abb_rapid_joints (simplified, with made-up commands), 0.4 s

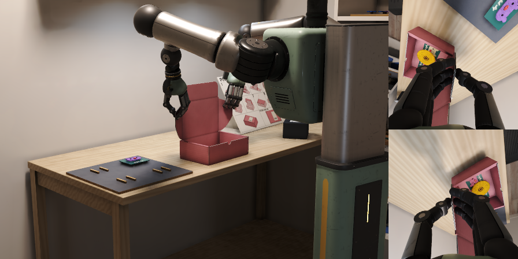R joints 109 24 -117 71 -63 29 -21, 669 -139 188, 7 24 -97, -96 28 0, 0, tips 0 -10 144, 23 2 144, 0 6 147, -23 7 147. L joints 115 35 -117 95 -60 16 11, 612 155 191, 16 -20 -97, 79 62 0, 0, tips 0 9 144, 23 -5 146, 0 -7 146, -23 -8 147. Torso joints 697. Base. Camera -1130 1235 563, 81 -54 -21, -55 -83 -1
T_ROB_R: MoveAbsJ [109.4,23.6,-116.8,71.1,-63.4,28.8,-21.4], v10, fine, tool0;
T_ROB_R: g_MoveTo 0.0;
T_ROB_R: Set_thumb [0.0,-9.7,144.4];
T_ROB_R: Set_index [23.0,2.2,144.4];
T_ROB_R: Set_middle [0.0,6.2,146.6];
T_ROB_R: Set_ring [-23.0,6.8,146.7];
T_ROB_L: MoveAbsJ [114.6,34.8,-117.1,95.1,-60.0,16.4,11.0], v10, fine, tool0;
T_ROB_L: g_MoveTo 0.0;
T_ROB_L: Set_thumb [0.0,9.5,144.4];
T_ROB_L: Set_index [23.0,-5.2,146.0];
T_ROB_L: Set_middle [0.0,-6.8,145.9];
T_ROB_L: Set_ring [-23.0,-7.7,147.1];
Set_torso [696.6];
Set_base [0.0,0.0,0.0];

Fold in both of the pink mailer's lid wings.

T_ROB_R: MoveAbsJ [107.5,28.1,-109.2,82.8,-66.0,14.5,9.5], v150, fine, tool0;
T_ROB_R: Set_thumb [0.0,1.5,138.5];
T_ROB_R: Set_index [23.0,0.7,144.1];
T_ROB_R: Set_middle [0.0,-1.3,143.6];
T_ROB_R: Set_ring [-23.0,-0.6,143.6];
T_ROB_L: MoveAbsJ [113.9,32.2,-113.9,100.2,-64.6,8.0,42.9], v60, fine, tool0;
T_ROB_L: Set_thumb [0.0,-1.4,139.2];
T_ROB_L: Set_index [23.0,-1.9,144.2];
T_ROB_L: Set_middle [0.0,-2.5,144.0];
T_ROB_L: Set_ring [-23.0,0.5,143.1];
Set_base [0.1,0.1,0.0];
